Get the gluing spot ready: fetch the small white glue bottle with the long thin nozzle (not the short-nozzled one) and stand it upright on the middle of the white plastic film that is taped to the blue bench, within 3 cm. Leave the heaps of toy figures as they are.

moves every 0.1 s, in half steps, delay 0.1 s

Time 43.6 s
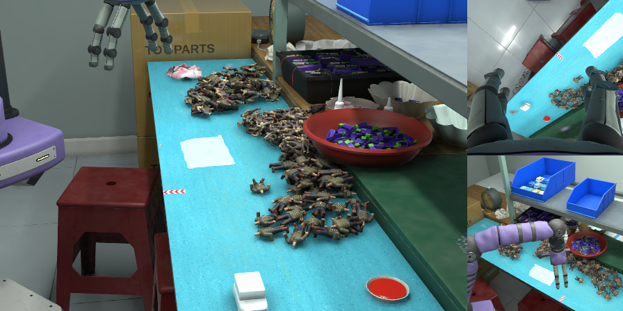C522 R456560527500600500559500581126t518426647i518574647m482574647r482426647e382498566

hold
R506500506499500498500t500506500i500494500m500494500r500506500
R513504515497498495500t500512500i500489500m500489500r500511500
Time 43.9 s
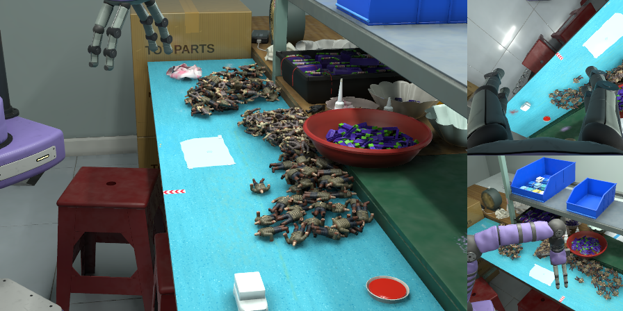C522 R456561528500600500559500581126t518428647i518572647m482572647r482428647e382498566

R529510534496496489500t500511500i500489500m500489500r500511500
R544514553493494483500t500509499i500490499m500490499r500510499
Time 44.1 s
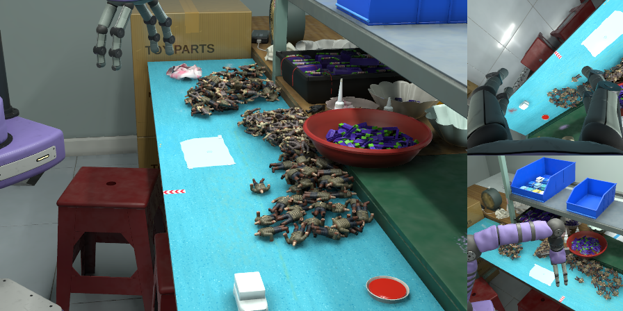C522 R458561529503600499558500582113t518435647i518565647m482565647r482435647e382497567

R558518566491492480500t500506500i500489500m500489500r500511500
R566522575489492476500t500505500i500489500m500489500r500511500
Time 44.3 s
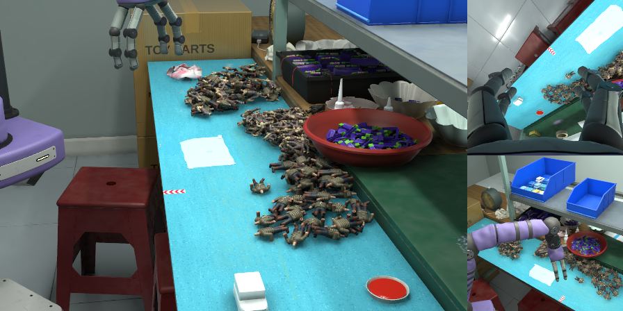C522 R466564538512599495555498584099t518441647i518557647m482557647r482443647e381496570

R569524580488492475500t500505500i500488500m500488500r500512500
R569524580488490475500t500507500i500489500m500489500r500511500
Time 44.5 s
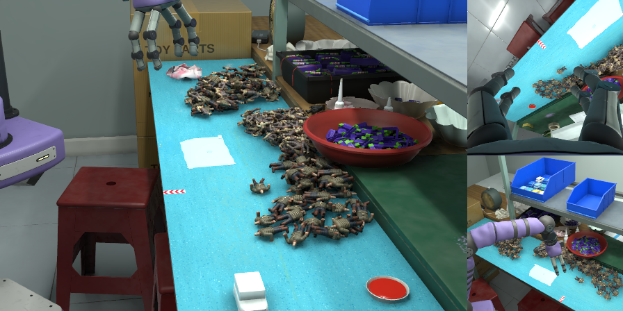C522 R472566544519598492553497585092t518444647i518552647m482552647r482448647e381496572

R569524580491490475500t500508500i500489500m500489500r500511500
R571524579491490475500t500508500i500488500m500488500r500512500
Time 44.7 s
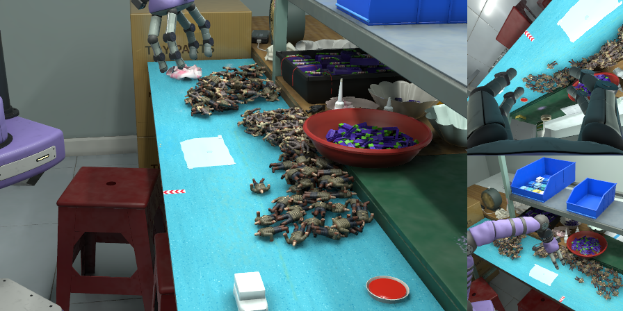C522 R480568553528595488549496587081t518448647i518545647m482545647r482455647e381496575

R570524578490490474500t500509500i500490500m500490500r500510500
R568524579490490474500t500509500i500495500m500495500r500505500
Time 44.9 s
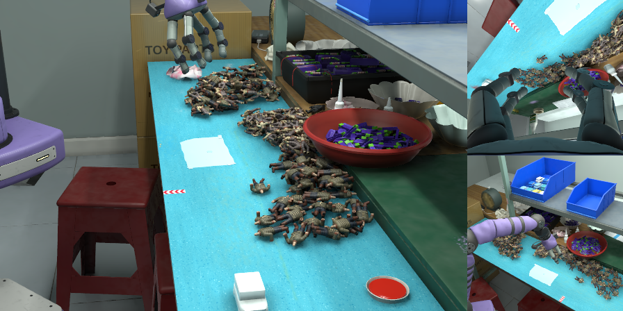C522 R490572563539591485545495589066t518455647i518537647m482537647r482463647e384496577

R568524579490492474500t500509500i500497500m500497500r500503500
R570526578488492475500t500501500i500498500m500498500r500502500
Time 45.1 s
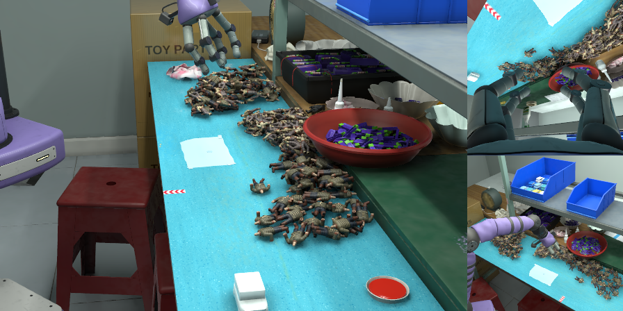C522 R496573570546587484542495591060t518459647i518535647m482535647r482465647e386497579

R571524579488490475500t500508499i500484497m500484497r500516497
R570524578490490474500t500503500i500499500m500499500r500501500
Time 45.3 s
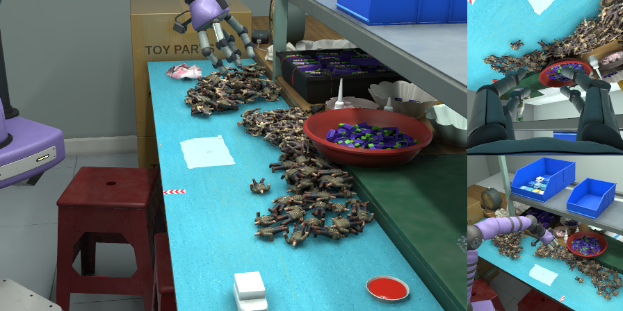C522 R506577581556580481538496593052t518462647i518531646m482531646r482469646e392499583

R570524578490492474500t500502500i500501500m500501500r500499500
R570524578488492475500t500501500i500507501m500507501r500493501
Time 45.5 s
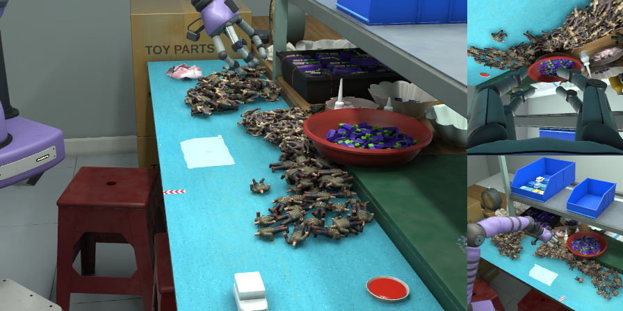C522 R512579587563575480535495594047t518465646i518528646m482528646r482472646e395500586

R572526574488492475500
R573528571490492474500
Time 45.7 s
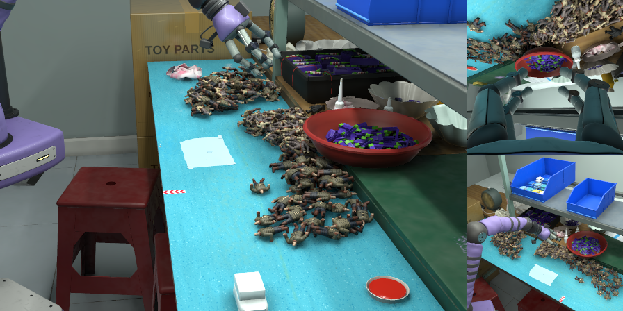C522 R522582598572567479531497595050t518466646i518532647m482532647r482468647e403506596

R577528569490490474500
R581530564487490473500
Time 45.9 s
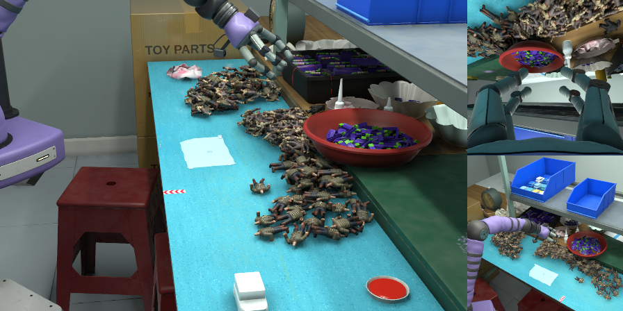C522 R528585604577561480528497596051t518466646i518533647m482533647r482467647e406508600

R581532553491494480500
R579532545496498489500
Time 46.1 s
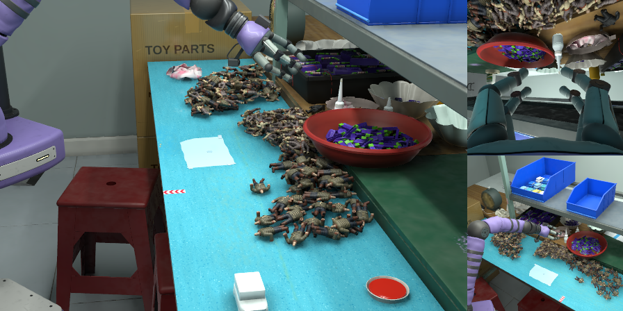C522 R537589611582553480524500597051t518466646i518533647m482533647r482467647e411515610

R568526521
R550520506
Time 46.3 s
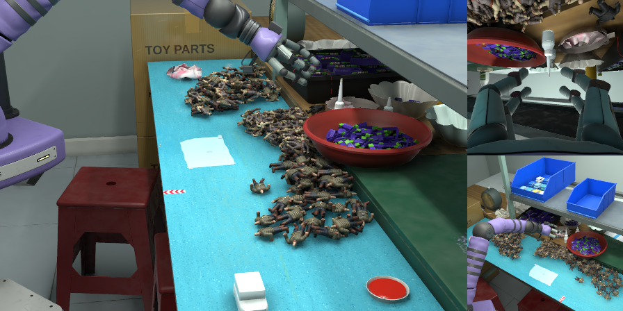C522 R546592615584551480523500597051t518466646i518533647m482533647r482467647e418522614

R527510494499500498500
R511504498
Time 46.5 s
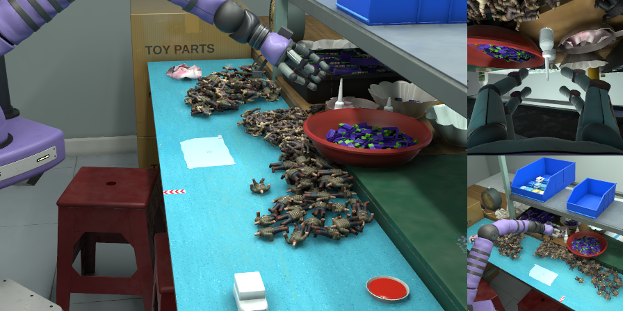C522 R550594614584550479525500597051t518466646i518533647m482533647r482467647e423528613

R505500504
R503498505
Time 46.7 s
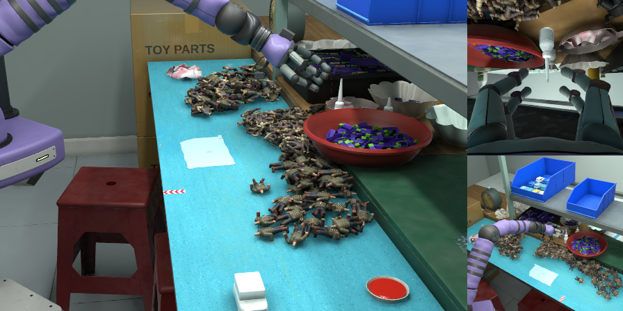C522 R551595614584550480524500597051t518466646i518533647m482533647r482467647e424529613

hold
hold
